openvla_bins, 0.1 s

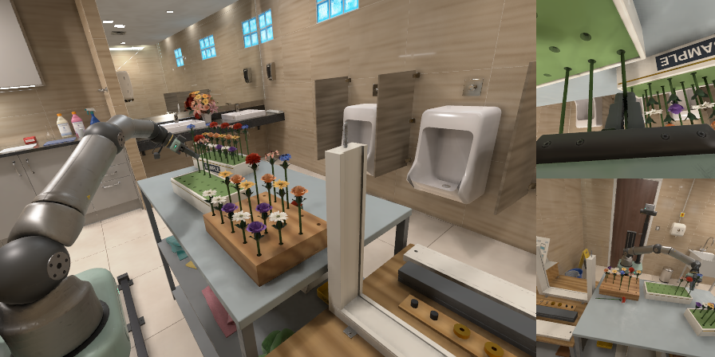R -329 -103 1184, 76 46 46, -35 -30 89, 5. Base. Camera 566, -10 -93 -35

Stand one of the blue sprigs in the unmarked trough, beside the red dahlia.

129 135 131 128 128 128 0 128 128 128
